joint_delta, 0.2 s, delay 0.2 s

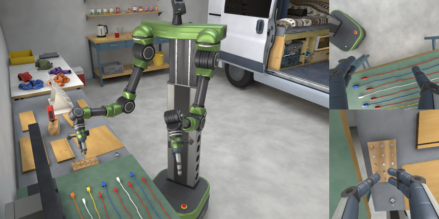R joints 22 20 83 40 -93 106, 591 -355 121, 0 0 -100, -54 -84 0, 16, tips 0 -17 146, 12 16 146, -12 16 146. L joints 0 16 109 -23 -92 -154, 576 272 238, -3 4 -100, 82 57 -1, 125, tips 0 72 145, 12 -70 147, -12 -71 146. Torso joints 661. Base. Camera 1542 730 1045, -79 -43 -43, -48 88 -1

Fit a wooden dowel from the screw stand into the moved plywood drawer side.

R497471502500519482501t500500500i500500500m500500500 L500500500500500500501t500500500i500500500m500500500 B500500500
